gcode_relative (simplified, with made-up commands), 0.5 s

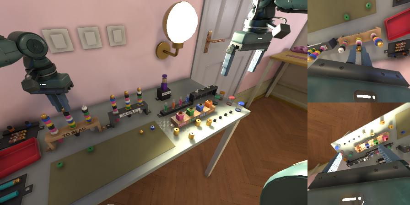R 439 -445 1032, 0 0 -100, 0 100 0, 110. L 548 176 924, 0 -1 -100, 25 97 -1, 15. Base. Camera 112 -26 1208, 77 -24 -59, -30 -96 0

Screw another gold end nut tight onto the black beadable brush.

T2 G91 G1 X0.1 Y-0.1 Z-1.3 A0.5 B-0.3 C-60.0 S0.2
